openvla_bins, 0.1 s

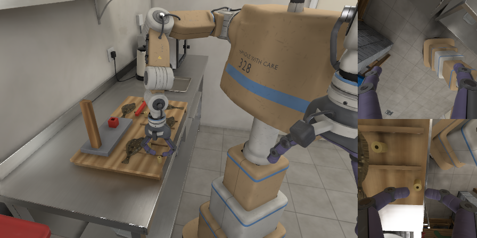R -73 136 809, 0 84 54, 98 12 -18, 24, tips 0 -21 130, 0 20 130. L 202 103 328, 0 84 54, -45 -49 75, 126, tips 0 75 146, 0 -74 147. Base. Camera 1531, 1 -84 -54

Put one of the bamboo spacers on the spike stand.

129 133 131 128 128 128 47 128 130 127 128 128 128 128 128 128 128 128 128 255 128 128 128 128 128 128 128 128 128
